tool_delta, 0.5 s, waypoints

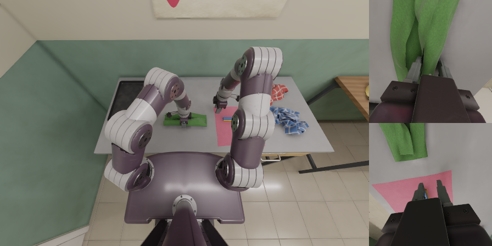R 217 676 460, 0 100 1, 1 -1 100, 33. L -4 743 392, 0 100 1, 0 1 -100, 46. Base. Head 0 62. Camera 1560, 0 88 47, 100 0 0

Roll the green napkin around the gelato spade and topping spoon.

R500500500 L500501501500501501488 B500500500
